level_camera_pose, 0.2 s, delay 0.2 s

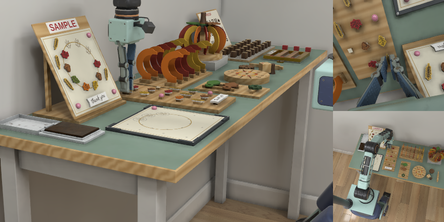R -103 361 1479, -1 100 0, -45 0 -89, 10. Base. Camera 401, 0 28 96, 100 -2 0
R474590620499600500455500411010 B500500500

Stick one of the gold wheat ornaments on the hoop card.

R475589619499600500455500411007
